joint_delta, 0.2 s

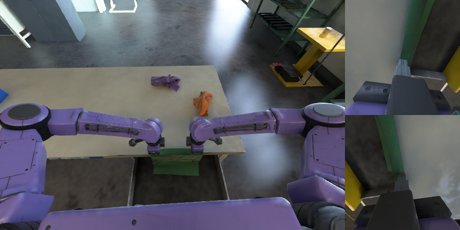R joints 88 44 66 124 -82 -82 18, 364 -124 834, 0 0 -100, 100 -3 0, 0. L joints 90 31 65 117 -79 -81 20, 369 64 834, 0 0 -100, -100 3 0, 0. Torso joints 770. Base. Head -3 54. Camera 122 -4 1476, 58 -3 -81, -5 -100 0

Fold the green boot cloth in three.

R498500499499499501499504 L497500498499498502500505 B500500500
